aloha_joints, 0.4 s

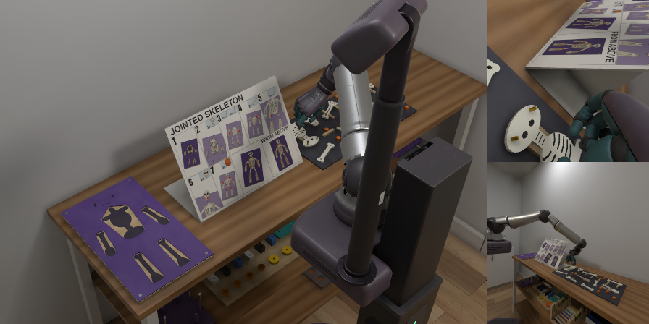R joints 38 73 -11 51 46 82 -155, 555 -312 59, 24 1 -97, -1 100 1, 13, tips 17 27 107, 17 67 108, 6 44 74, -10 40 66, -21 39 60. Torso joints 737. Base. Camera -571 927 1364, 57 -49 -66, -65 -76 0
[0.667, 1.277, -0.188, 0.882, 0.796, 1.427, -2.710, 0.14, 0.017, 0.027, 0.107, 0.017, 0.067, 0.108, 0.006, 0.044, 0.074, -0.010, 0.040, 0.066, -0.021, 0.039, 0.060, 0.737, 0.000, 0.000, 0.000]

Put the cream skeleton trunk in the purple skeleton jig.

[0.655, 1.278, -0.202, 0.904, 0.816, 1.410, -2.727, 0.14, 0.017, 0.027, 0.107, 0.017, 0.067, 0.108, 0.006, 0.044, 0.074, -0.010, 0.040, 0.066, -0.021, 0.039, 0.060, 0.736, 0.000, 0.000, 0.000]
